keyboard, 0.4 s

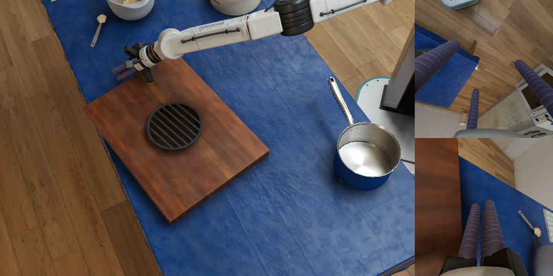R -383 1394 1061, -83 56 -3, -56 -83 -2, 14. L 770 1069 619, 0 100 -1, 94 0 -33, 116. Camera 1431, -5 87 50, 100 5 0

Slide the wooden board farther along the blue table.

R> d22 f10 s20 L> a1 w1
